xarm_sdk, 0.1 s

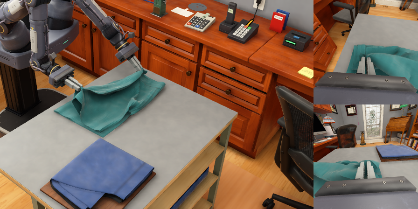R 540 -272 135, 98 -4 -18, -4 -100 0, 8. L 639 57 92, 77 -3 -64, -4 -100 -1, 4. Base. Camera 1507 -1357 1189, -37 69 -62, 86 51 6
right.set_servo_cartesian([539.7, -272.1, 135.3, -178.9, -79.6, -3.4])
right.set_gripper_position(58)
left.set_servo_cartesian([639.1, 57.4, 92.2, -179.5, -50.3, -2.7])
left.set_gripper_position(34)
base.move(0.0, 0.0, 0.0)

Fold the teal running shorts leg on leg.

right.set_servo_cartesian([522.1, -271.1, 114.3, -178.5, -79.8, -3.7])
right.set_gripper_position(41)
left.set_servo_cartesian([628.4, 58.0, 79.1, -179.4, -52.0, -2.7])
left.set_gripper_position(0)
base.move(-0.1, 0.0, 0.0)
